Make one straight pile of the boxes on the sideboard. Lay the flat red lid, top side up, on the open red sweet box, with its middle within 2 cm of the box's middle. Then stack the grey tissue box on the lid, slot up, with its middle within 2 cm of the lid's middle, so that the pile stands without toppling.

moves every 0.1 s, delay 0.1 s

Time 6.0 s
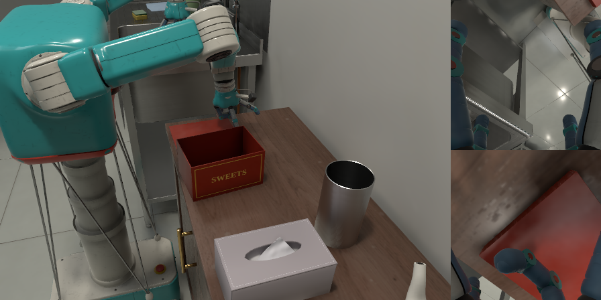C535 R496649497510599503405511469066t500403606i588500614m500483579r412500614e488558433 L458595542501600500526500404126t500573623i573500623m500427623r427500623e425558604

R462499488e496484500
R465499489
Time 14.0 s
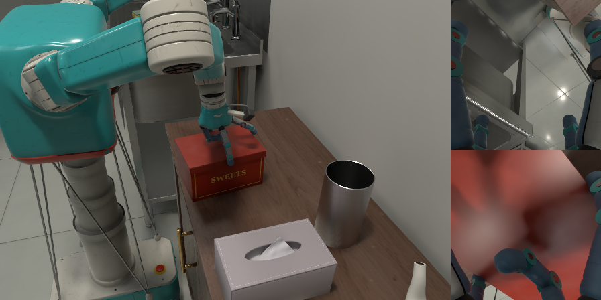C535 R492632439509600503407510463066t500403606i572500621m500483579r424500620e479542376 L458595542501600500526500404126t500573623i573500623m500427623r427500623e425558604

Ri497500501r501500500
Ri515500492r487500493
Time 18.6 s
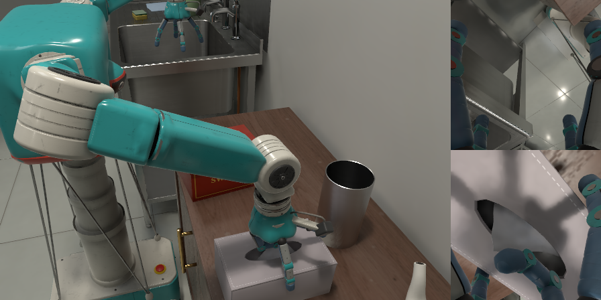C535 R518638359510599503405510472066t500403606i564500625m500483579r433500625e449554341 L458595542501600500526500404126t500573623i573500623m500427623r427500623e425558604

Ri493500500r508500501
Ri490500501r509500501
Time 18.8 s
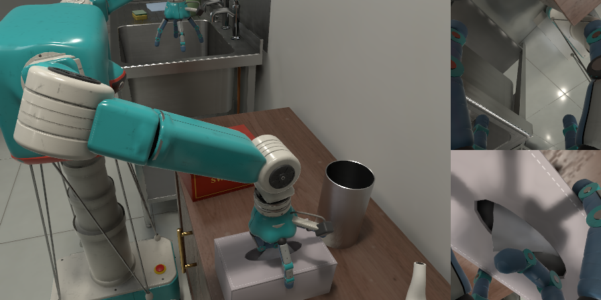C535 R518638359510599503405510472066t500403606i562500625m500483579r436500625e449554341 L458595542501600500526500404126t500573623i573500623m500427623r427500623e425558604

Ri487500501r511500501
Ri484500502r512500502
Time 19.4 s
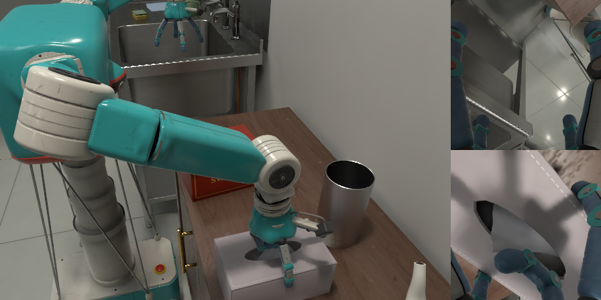C535 R518638359510599503405510472066t500403606i561500625m500483579r436500625e449554341 L458595542501600500526500404126t500573623i573500623m500427623r427500623e425558604

R497475506
R494466516
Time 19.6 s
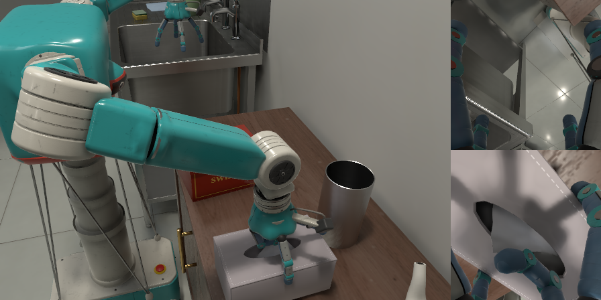C535 R518633360510599503405510472066t500403606i561500625m500483579r436500624e447553341 L458595542501600500526500404126t500573623i573500623m500427623r427500623e425558604

R491461526500499500500
R488464534500498500500
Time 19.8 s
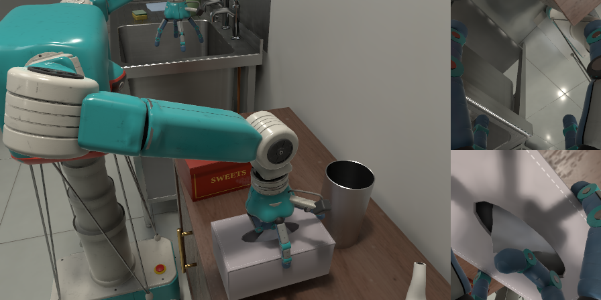C535 R516625366510599503405510471066t500403606i561500625m500483579r436500624e445552340 L458595542501600500526500404126t500573623i573500623m500427623r427500623e425558604

R487469538
R486473540500499500500
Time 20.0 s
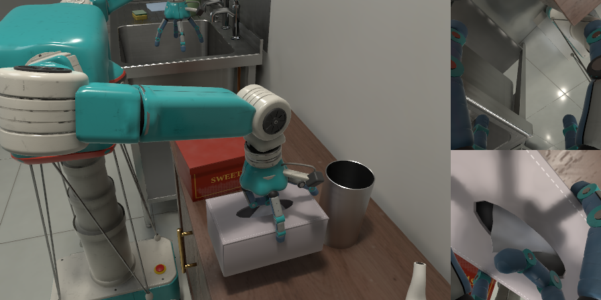C535 R513619374510599503405511470066t500403606i561500625m500483579r436500624e444551340 L458595542501600500526500404126t500573623i573500623m500427623r427500623e425558604

R485476542500498500500
R485479543
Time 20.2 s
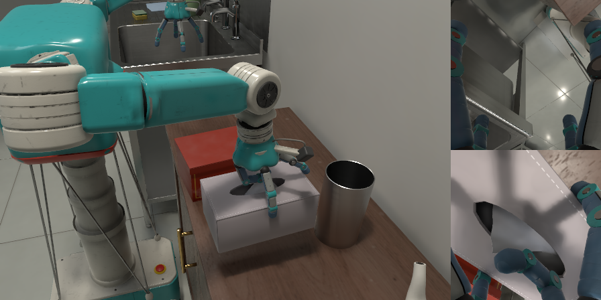C535 R510614383510599503406511469066t500403606i561500625m500483579r436500624e446550341 L458595542501600500526500404126t500573623i573500623m500427623r427500623e425558604

R485481544501499500500
R485481544e515487513
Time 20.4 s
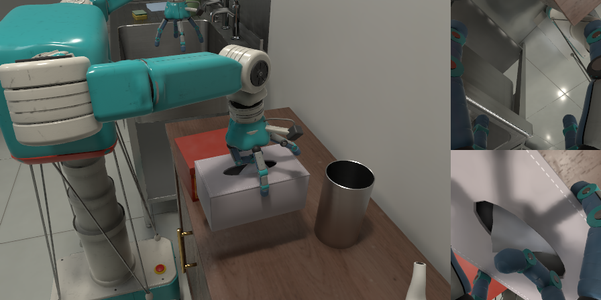C535 R507610393511599503406511468066t500403606i561500625m500483579r436500624e448548343 L458595542501600500526500404126t500573623i573500623m500427623r427500623e425558604

R485481544500498500500
R485481544
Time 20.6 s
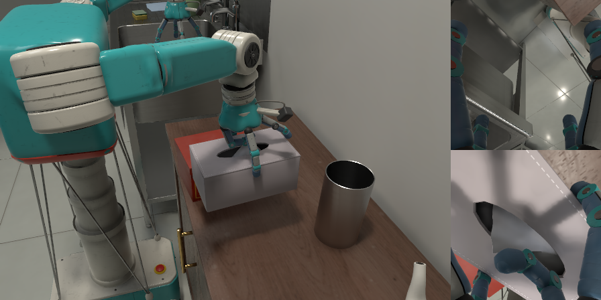C535 R504606403511599503406511467066t500403606i560500625m500483579r436500624e452545346 L458595542501600500526500404126t500573623i573500623m500427623r427500623e425558604

R485483544
R485484544500499500500
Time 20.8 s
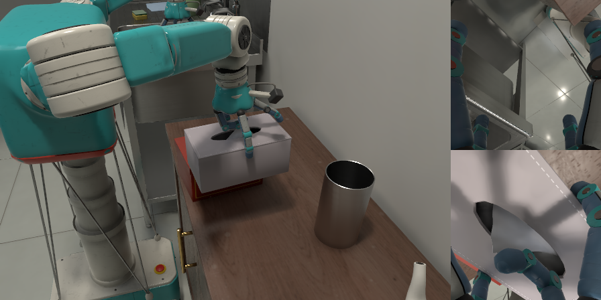C535 R502604410510599503406511467066t500403606i560500625m500483579r436500624e454544348 L458595542501600500526500404126t500573623i573500623m500427623r427500623e425558604

R484486545500498500500e520482527
R484491546e521482530
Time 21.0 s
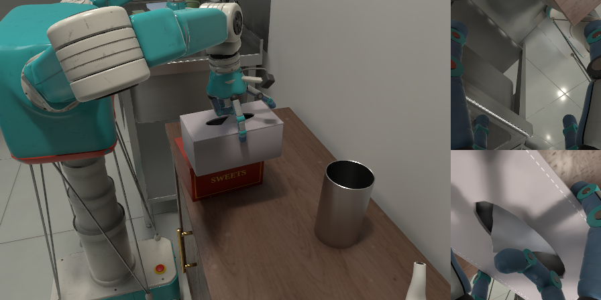C535 R498601420510599503407511466066t500403606i560500625m500483579r436500624e459540353 L458595542501600500526500404126t500573623i573500623m500427623r427500623e425558604

R485497545501499500500e521485532
R488507534501498500500e518492527
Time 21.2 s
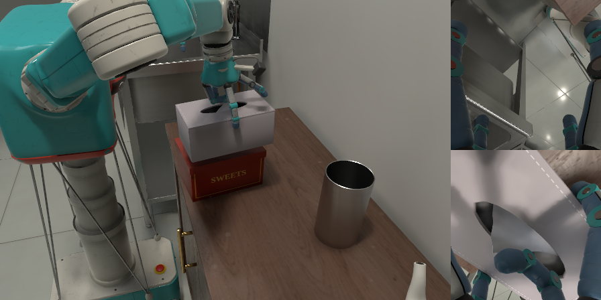C535 R494600433510599503407511465066t500403606i560500625m500483579r436500624e466535363 L458595542501600500526500404126t500573623i573500623m500427623r427500623e425558604

R492514523e515498520
R496515512e510501512
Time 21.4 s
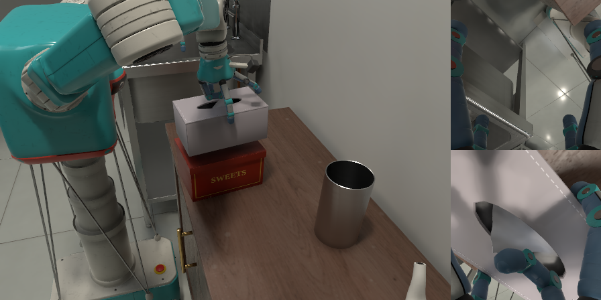C535 R493604438510599503407511464066t500403606i560500625m500483579r436500624e469534368 L458595542501600500526500404126t500573623i573500623m500427623r427500623e425558604

R497513505
R498506500
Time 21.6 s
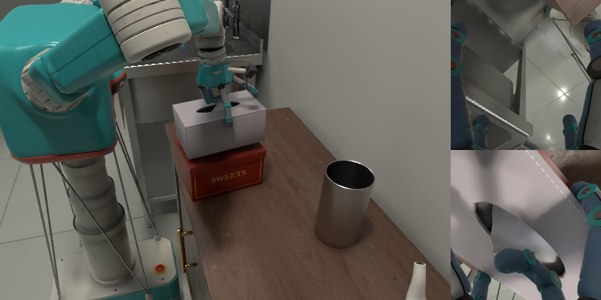C535 R492606439510599504407511464066t500403606i560500625m500483579r436500624e470534369 L458595542501600500526500404126t500573623i573500623m500427623r427500623e425558604

hold
hold
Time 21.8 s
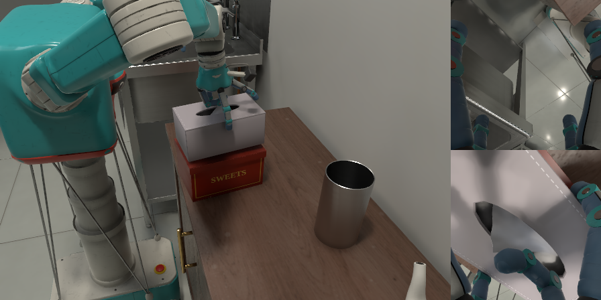C535 R492608439510599504407511464066t500403606i560500625m500483579r436500624e471535369 L458595542501600500526500404126t500573623i573500623m500427623r427500623e425558604

R499498500
hold
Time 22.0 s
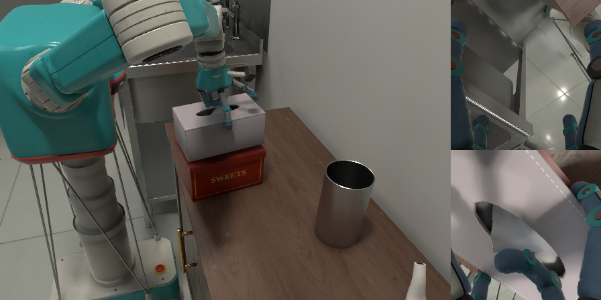C535 R492608439510599504407511464066t500403606i560500625m500483579r436500624e471535369 L458595542501600500526500404126t500573623i573500623m500427623r427500623e425558604

hold
hold
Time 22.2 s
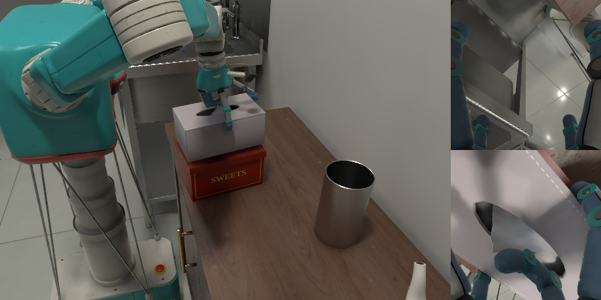C535 R492608439510599504407511464066t500403606i560500625m500483579r436500624e471535369 L458595542501600500526500404126t500573623i573500623m500427623r427500623e425558604

R500500501500499501500
R500502501499499502500
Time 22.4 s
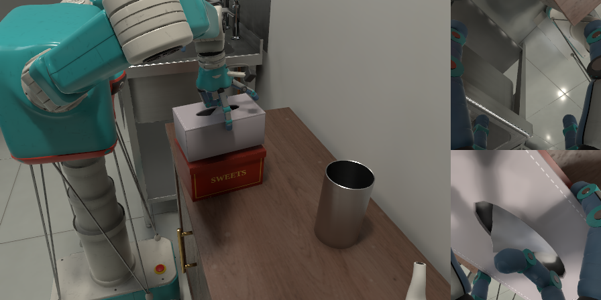C535 R492608440510599504408510463066t500403606i560500625m500483579r436500624e471535370 L458595542501600500526500404126t500573623i573500623m500427623r427500623e425558604

R500502501
R500502500499500501500
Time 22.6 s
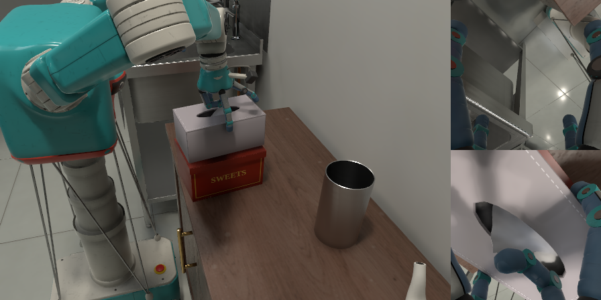C535 R492609440508600503408509463066t500403606i560500625m500483579r436500624e472535370 L458595542501600500526500404126t500573623i573500623m500427623r427500623e425558604

R499503500
R499503500
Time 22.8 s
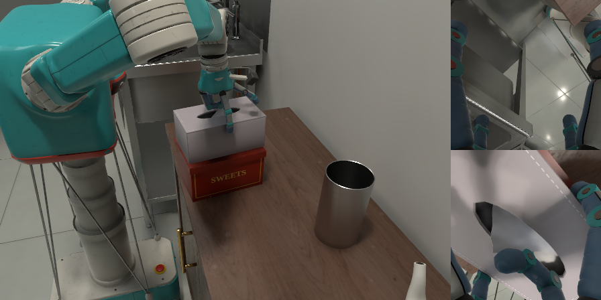C535 R492611440508600502408508463066t500403606i560500625m500483579r436500624e473536371 L458595542501600500526500404126t500573623i573500623m500427623r427500623e425558604

R499503500
R499497500
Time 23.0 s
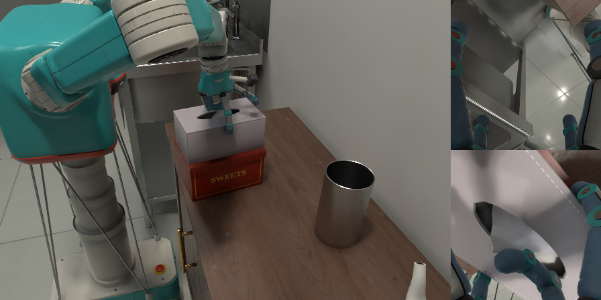C535 R492611440508600503408508463066t500403606i560500625m500483579r436500624e473536371 L458595542501600500526500404126t500573623i573500623m500427623r427500623e425558604

hold
hold
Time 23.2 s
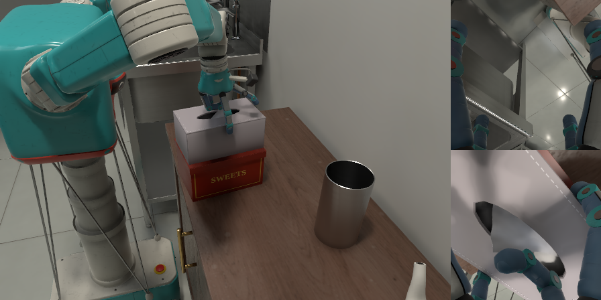C535 R492611440507600502408508463066t500403606i560500625m500483579r436500624e473536371 L458595542501600500526500404126t500573623i573500623m500427623r427500623e425558604

hold
hold
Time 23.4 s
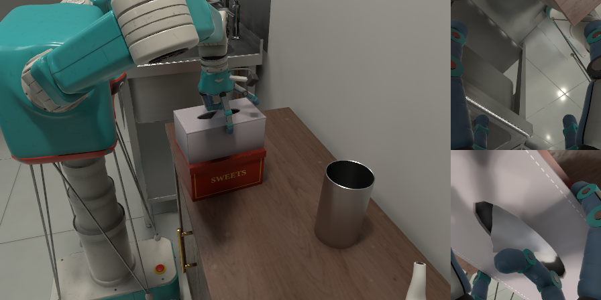C535 R492611440508600502408508463066t500403606i560500625m500483579r436500624e473536371 L458595542501600500526500404126t500573623i573500623m500427623r427500623e425558604

hold
Ri504500500r494500499
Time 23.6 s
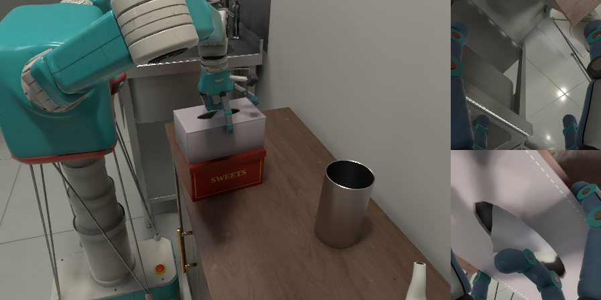C535 R492611440508600502408508463066t500403606i560500625m500483579r436500624e473536371 L458595542501600500526500404126t500573623i573500623m500427623r427500623e425558604

Ri507500499r492500498
Ri508500499r492500498
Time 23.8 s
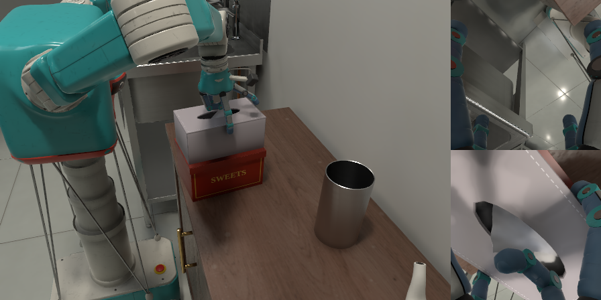C535 R492610440508600502408508463066t500403606i563500625m500483579r432500624e473536371 L458595542501600500526500404126t500573623i573500623m500427623r427500623e425558604

R499500499i509500498r492500498
Ri510500497r493500498
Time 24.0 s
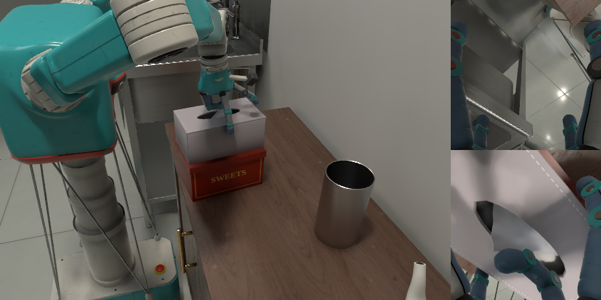C535 R492611440508600502408508463066t500403606i569500624m500483579r427500622e473536371 L458595542501600500526500404126t500573623i573500623m500427623r427500623e425558604

Ri510500496r494500498
hold
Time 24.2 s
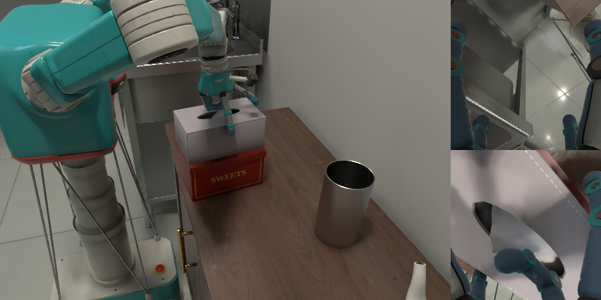C535 R492611440508600502408508463066t500403606i575500622m500483579r422500621e473536371 L458595542501600500526500404126t500573623i573500623m500427623r427500623e425558604

Rr499500499
hold
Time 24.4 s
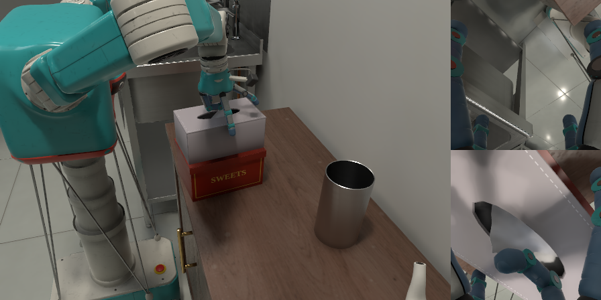C535 R492611440508600502408508463066t500403606i578500621m500483579r421500621e473536371 L458595542501600500526500404126t500573623i573500623m500427623r427500623e425558604

hold
R499487500
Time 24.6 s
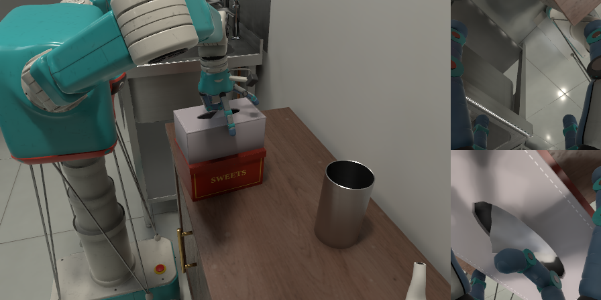C535 R492611440508600502408508463066t500403606i578500620m500483579r422500620e473536371 L458595542501600500526500404126t500573623i573500623m500427623r427500623e425558604

R499475500
R495464499
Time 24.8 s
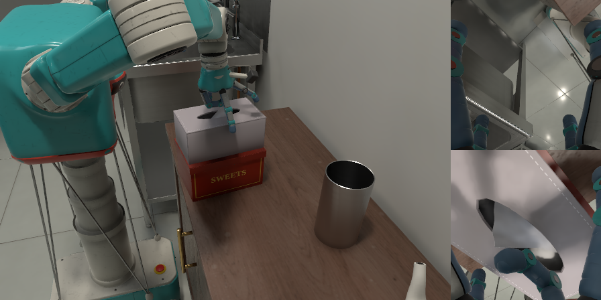C535 R492606440508600502408508463066t500403606i578500620m500483579r421500620e471534370 L458595542501600500526500404126t500573623i573500623m500427623r427500623e425558604

R490458497
R481460494
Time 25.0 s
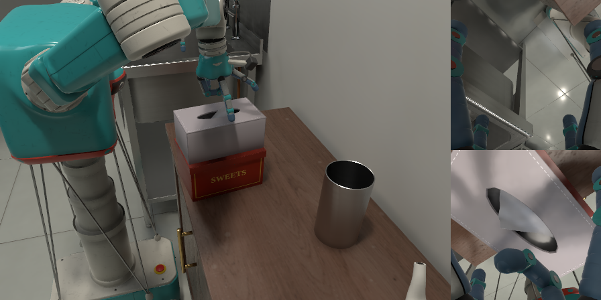C535 R490597439508600502408508463066t500403606i578500620m500483579r421500620e468532369 L458595542501600500526500404126t500573623i573500623m500427623r427500623e425558604

R472466492
R471475492e483491490
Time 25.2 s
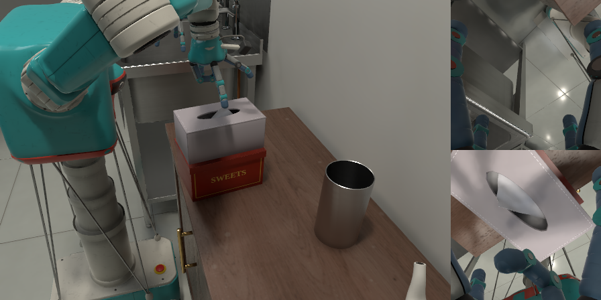C535 R485589438508600503408508463066t500403606i578500620m500483579r421500620e464530366 L458595542501600500526500404126t500573623i573500623m500427623r427500623e425558604

R474482493e485493492
R481488495e490496494
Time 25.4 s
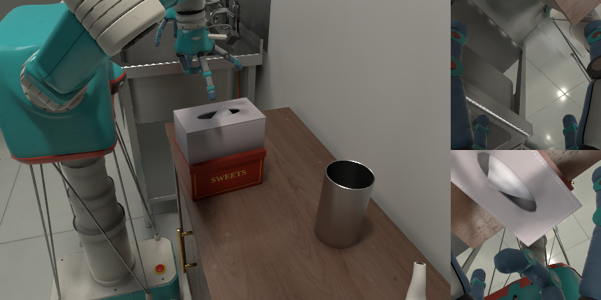C535 R480586436508600503408508463066t500403606i578500620m500483579r421500620e462529365 L458595542501600500526500404126t500573623i573500623m500427623r427500623e425558604

R486491496
R493495498
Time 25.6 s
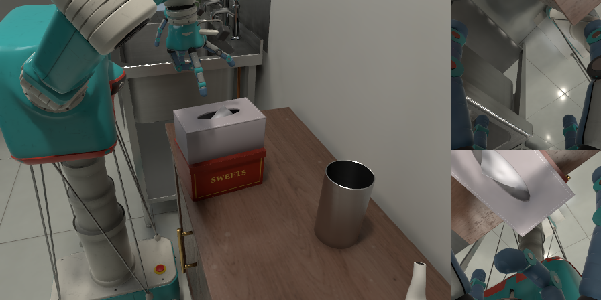C535 R476583435508600502408508463066t500403606i578500620m500483579r421500620e459528362 L458595542501600500526500404126t500573623i573500623m500427623r427500623e425558604

hold
R499499500
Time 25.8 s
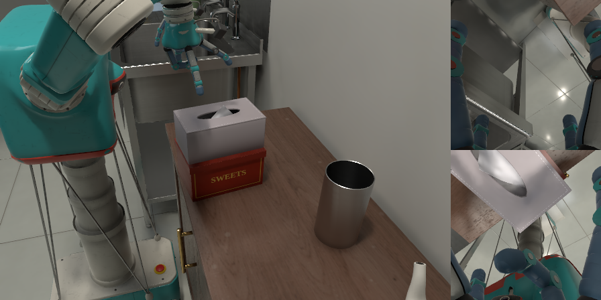C535 R476583435508600502408508463066t500403606i578500620m500483579r421500620e459528362 L458595542501600500526500404126t500573623i573500623m500427623r427500623e425558604

hold
hold
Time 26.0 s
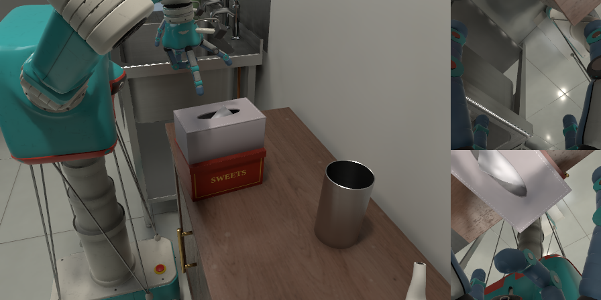C535 R476583435508600502408508463066t500403606i578500620m500483579r421500620e459528362 L458595542501600500526500404126t500573623i573500623m500427623r427500623e425558604

hold
hold
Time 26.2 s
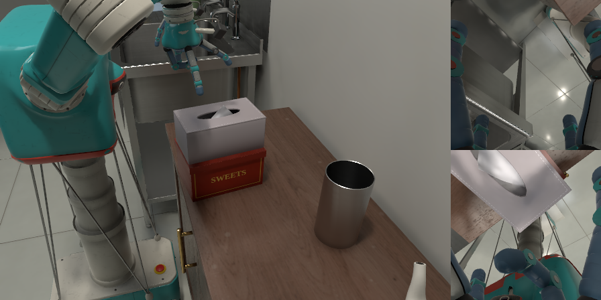C535 R475583435508600502408508463066t500403606i578500620m500483579r421500620e459528362 L458595542501600500526500404126t500573623i573500623m500427623r427500623e425558604

hold
hold
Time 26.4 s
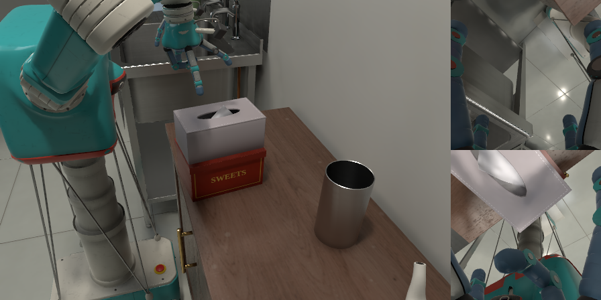C535 R476583435508600502408508463066t500403606i578500620m500483579r421500620e459528362 L458595542501600500526500404126t500573623i573500623m500427623r427500623e425558604

hold
hold
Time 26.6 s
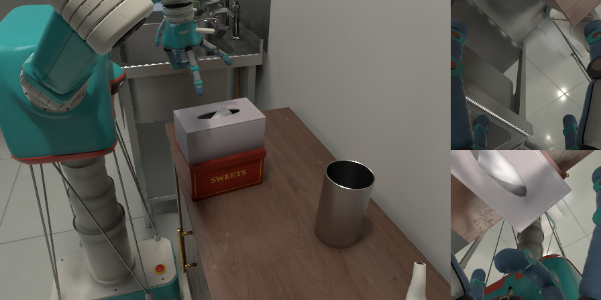C535 R476583435508600502408508463066t500403606i578500620m500483579r421500620e459528362 L458595542501600500526500404126t500573623i573500623m500427623r427500623e425558604

hold
hold
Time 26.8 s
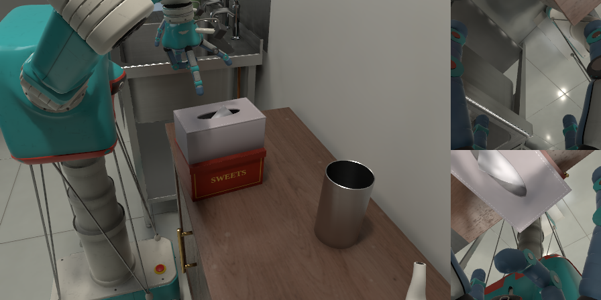C535 R476583435508600502408508463066t500403606i578500620m500483579r421500620e459528362 L458595542501600500526500404126t500573623i573500623m500427623r427500623e425558604

hold
hold
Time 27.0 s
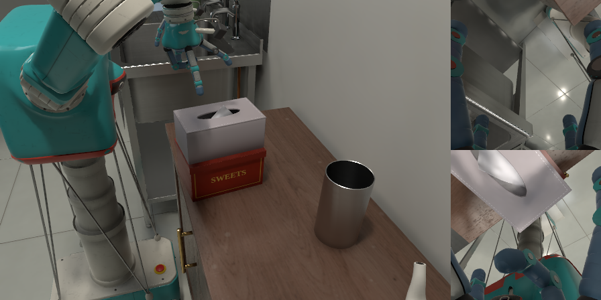C535 R476583435508600502408508463066t500403606i578500620m500483579r421500620e459528362 L458595542501600500526500404126t500573623i573500623m500427623r427500623e425558604

hold
hold
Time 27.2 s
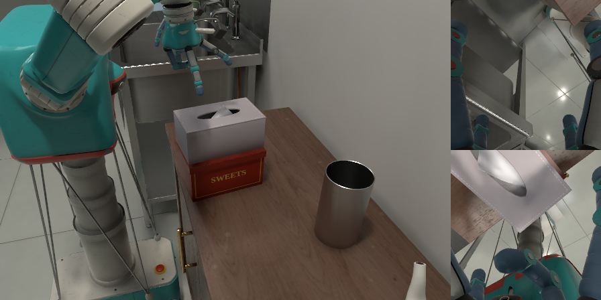C535 R476583435508600502408508463066t500403606i578500620m500483579r421500620e459528362 L458595542501600500526500404126t500573623i573500623m500427623r427500623e425558604

hold
hold
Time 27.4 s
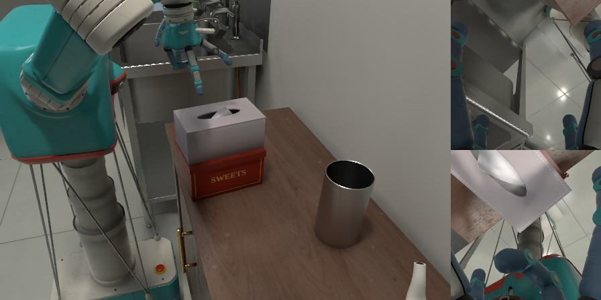C535 R476583435508600502408508463066t500403606i578500620m500483579r421500620e459528362 L458595542501600500526500404126t500573623i573500623m500427623r427500623e425558604

done
